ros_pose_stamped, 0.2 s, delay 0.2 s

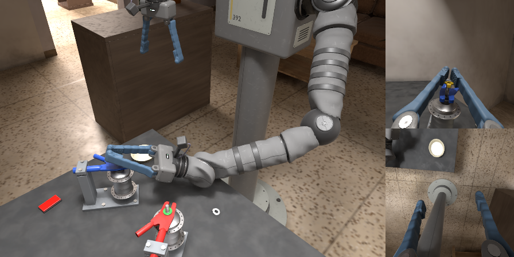R 400 -115 1063, 0 0 -100, 20 -98 0, 124. L 713 49 947, 74 -56 36, -60 -80 0, 4. Camera 960 582 1440, -57 -56 -60, -70 71 0
right_pose: {position: {x: 0.3996, y: -0.1151, z: 1.0635}, orientation: {x: 0.995, y: 0.101, z: 0.000, w: 0.000}}
right_gripper: {position: 0.1240}
left_pose: {position: {x: 0.7133, y: 0.0492, z: 0.9466}, orientation: {x: 0.537, y: -0.179, z: 0.781, w: 0.264}}
left_gripper: {position: 0.0042}

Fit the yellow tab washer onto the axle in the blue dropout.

left_pose: {position: {x: 0.7136, y: 0.0497, z: 0.9420}, orientation: {x: 0.537, y: -0.179, z: 0.781, w: 0.264}}
left_gripper: {position: 0.0000}
